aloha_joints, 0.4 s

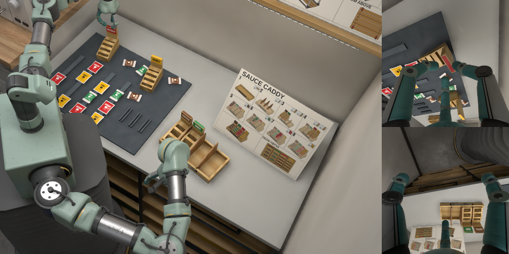R joints 91 47 -74 123 -127 130 120, 402 -206 238, 0 0 -100, 0 100 0, 142, tips 0 -82 147, 71 41 147, -71 41 147. L joints 95 81 -95 64 -125 110 -2, 384 686 159, -1 0 -100, 63 77 -1, 31, tips 0 24 146, 20 -12 146, -20 -12 146. Torso joints 347. Base. Camera 167 -780 1575, 24 49 -84, 95 -31 9
[1.660, 1.417, -1.663, 1.114, -2.179, 1.920, -0.038, 0.22, 0.000, 0.024, 0.146, 0.020, -0.012, 0.146, -0.020, -0.012, 0.146, 1.591, 0.818, -1.290, 2.146, -2.221, 2.275, 2.097, 1.00, 0.000, -0.082, 0.147, 0.071, 0.041, 0.147, -0.071, 0.041, 0.147, 0.347, 0.000, 0.000, 0.000]

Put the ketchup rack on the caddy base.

[1.660, 1.417, -1.662, 1.121, -2.180, 1.920, -0.032, 0.22, 0.000, 0.024, 0.147, 0.020, -0.011, 0.146, -0.020, -0.012, 0.147, 1.591, 0.818, -1.290, 2.146, -2.221, 2.275, 2.097, 1.00, 0.000, -0.082, 0.147, 0.071, 0.041, 0.147, -0.071, 0.041, 0.147, 0.347, 0.000, 0.000, 0.000]
